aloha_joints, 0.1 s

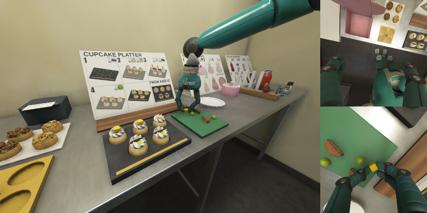R joints 74 87 -80 98 94 -67 -2, 440 -425 32, 0 0 -100, 87 50 0, 11, tips 0 -14 146, 12 14 148, -12 14 147. L joints 118 73 -60 101 -58 115 -25, 382 215 412, -1 -1 -100, 0 -100 1, 126, tips 0 75 145, 12 -74 147, -12 -74 147. Torso joints 469. Base. Head -39 24. Camera 179 -59 233, 71 -58 -41, -63 -77 0
[2.052, 1.271, -1.041, 1.760, -1.019, 2.006, -0.444, 1.00, 0.000, 0.075, 0.145, 0.012, -0.074, 0.147, -0.012, -0.074, 0.147, 1.285, 1.519, -1.391, 1.717, 1.636, -1.171, -0.037, 0.09, 0.000, -0.014, 0.146, 0.012, 0.014, 0.148, -0.012, 0.014, 0.147, 0.469, 0.000, 0.000, 0.000, -0.687, 0.420]

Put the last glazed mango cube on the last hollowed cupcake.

[2.052, 1.271, -1.041, 1.760, -1.019, 2.006, -0.444, 1.00, 0.000, 0.075, 0.145, 0.012, -0.074, 0.147, -0.012, -0.074, 0.147, 1.285, 1.518, -1.391, 1.717, 1.636, -1.171, -0.037, 0.00, 0.000, -0.012, 0.145, 0.012, 0.012, 0.147, -0.012, 0.011, 0.147, 0.469, 0.000, 0.000, 0.000, -0.686, 0.419]
